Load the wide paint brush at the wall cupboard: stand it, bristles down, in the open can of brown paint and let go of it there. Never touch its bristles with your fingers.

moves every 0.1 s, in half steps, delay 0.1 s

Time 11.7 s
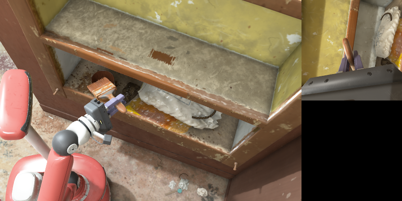C561 R491695360568509573527589464014e429753263

R507562585485488489500
R508558587486488487500
R507550580488490488500
R505538571491490491500
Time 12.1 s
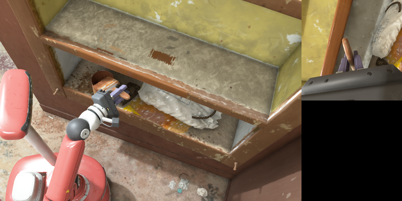C561 R493707377562511577537583458014e432752265

R504526554494492495500
R502518538495494496500
R501506518499496497500
hold
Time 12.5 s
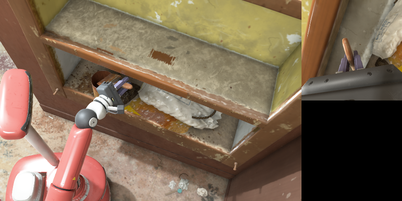C561 R494714389558513580544578456014e434749271

hold
hold
hold
hold
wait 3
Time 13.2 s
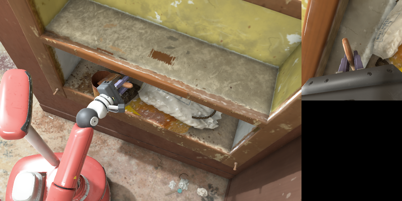C561 R494714390558513581544578456014e434749271

R488500508495500496500
R478502519489500491500
R470506528483500485500
R465506532481500480500e495488524
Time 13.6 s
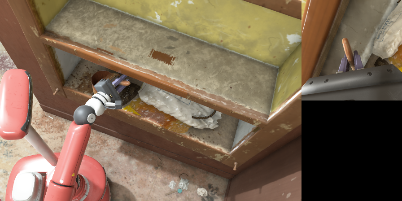C561 R491715393558515580548573451014e434748273

R464506534478500477500
R465504532478500477500
R469502530477498478500
R470502528477498478500
